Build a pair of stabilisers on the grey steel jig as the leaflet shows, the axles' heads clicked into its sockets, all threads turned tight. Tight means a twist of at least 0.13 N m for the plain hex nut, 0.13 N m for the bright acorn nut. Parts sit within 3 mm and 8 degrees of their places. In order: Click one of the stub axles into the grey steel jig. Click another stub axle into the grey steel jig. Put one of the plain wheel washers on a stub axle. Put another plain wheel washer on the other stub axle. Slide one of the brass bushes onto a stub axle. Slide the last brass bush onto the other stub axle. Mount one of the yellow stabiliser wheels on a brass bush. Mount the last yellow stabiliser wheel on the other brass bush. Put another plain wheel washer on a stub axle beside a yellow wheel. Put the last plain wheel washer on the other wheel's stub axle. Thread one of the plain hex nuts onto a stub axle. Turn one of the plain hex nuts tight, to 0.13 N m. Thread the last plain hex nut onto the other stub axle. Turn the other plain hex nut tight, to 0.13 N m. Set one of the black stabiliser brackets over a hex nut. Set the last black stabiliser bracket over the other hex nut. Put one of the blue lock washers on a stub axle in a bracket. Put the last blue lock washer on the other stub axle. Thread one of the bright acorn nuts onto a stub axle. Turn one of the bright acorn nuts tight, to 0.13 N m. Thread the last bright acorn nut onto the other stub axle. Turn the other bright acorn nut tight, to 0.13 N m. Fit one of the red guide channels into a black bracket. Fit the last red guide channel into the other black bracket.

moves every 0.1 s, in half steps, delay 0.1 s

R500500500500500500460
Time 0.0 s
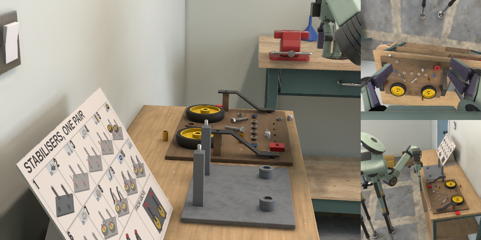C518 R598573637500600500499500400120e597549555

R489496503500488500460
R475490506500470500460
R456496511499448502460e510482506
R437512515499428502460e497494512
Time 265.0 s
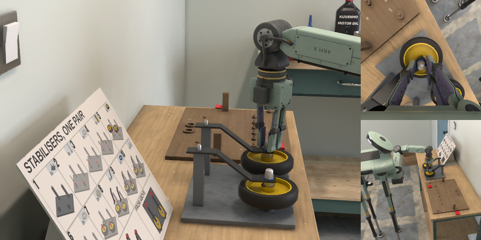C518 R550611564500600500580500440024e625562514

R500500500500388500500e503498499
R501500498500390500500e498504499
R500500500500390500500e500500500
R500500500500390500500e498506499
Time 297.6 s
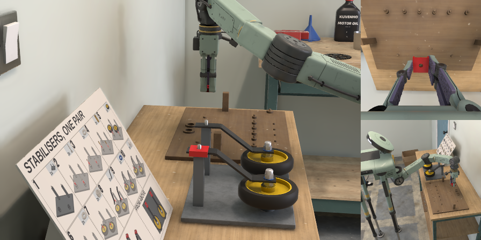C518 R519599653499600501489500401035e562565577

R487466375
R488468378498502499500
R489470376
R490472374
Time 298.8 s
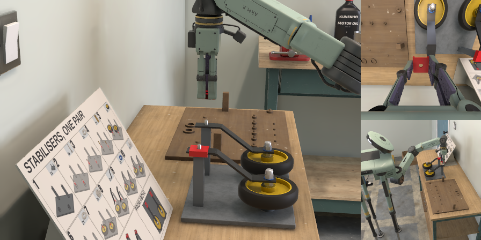C518 R515584574500600500488500401035e587561535

R498510485
hold
hold
hold
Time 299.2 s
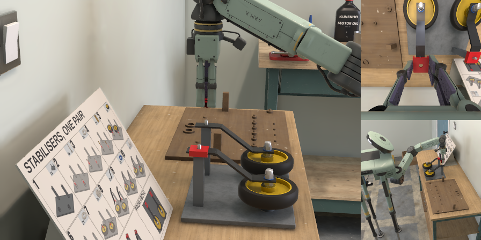C518 R515586568500600500488500401035e589562533

hold
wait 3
R502514501
R502528501
R502538501501502498500
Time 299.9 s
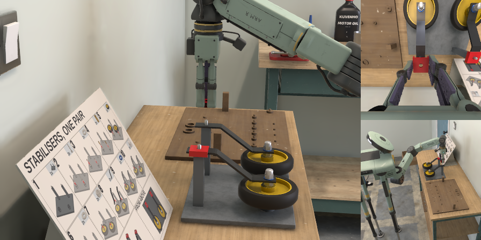C518 R515587568500600500488500401035e589563533

R500536500
R500526500
R500514500
R500510500
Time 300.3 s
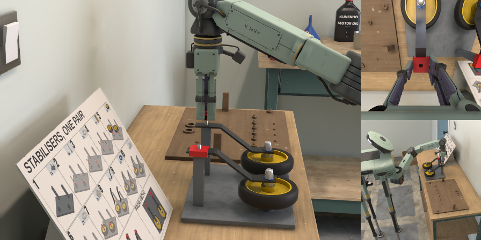C518 R515594568501600500487500401035e589566530

R500516500
R500522500
R500524500
R500518500
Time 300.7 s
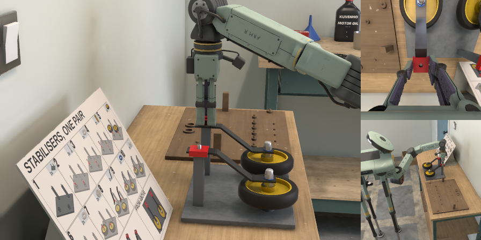C518 R515597568501600500487500401035e590568529

R500510500
R500504500
R500502500
hold
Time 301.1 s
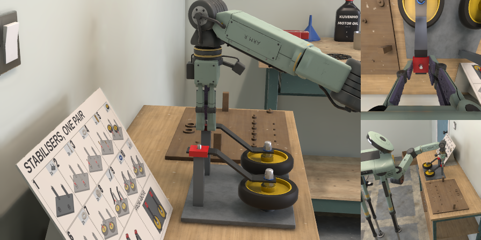C518 R515600568500600500487500401035e590570529

hold
R500502500500500500511
hold
hold
hold
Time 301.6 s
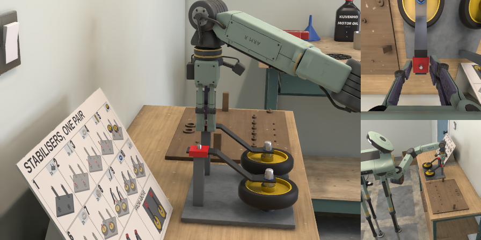C518 R515600568500600500487500401045e590570528

R500490500
R500474500
R513450498500500500514
R536426494
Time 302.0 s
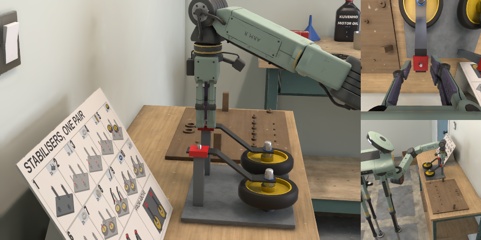C518 R515597568501600500487500401046e590569529

R565416490
R588424486
R594442485e568468469
R581464486e563474473
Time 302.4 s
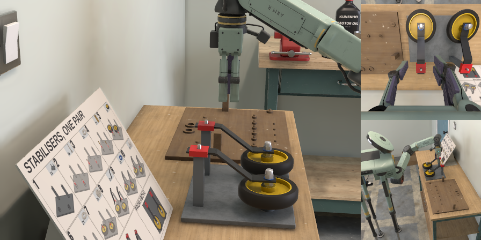C518 R530580566500600500487500401060e598561527

R556484492e545486480
R525500497
R505506499
R500506500
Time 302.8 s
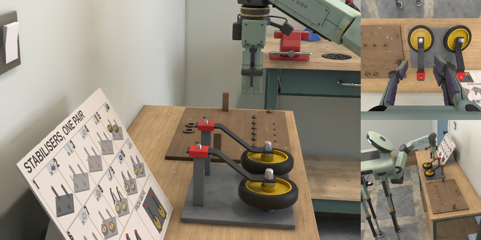C518 R540577565500600500487500401060e608558522

hold
hold
hold
hold
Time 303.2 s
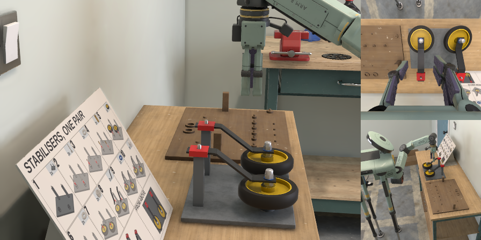C518 R540578565500600500487500401060e608558522

hold
hold
hold
hold
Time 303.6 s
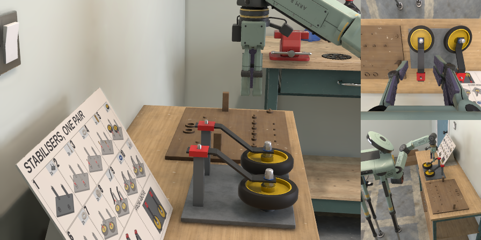C518 R540578565501600500487500401060e607558522

done
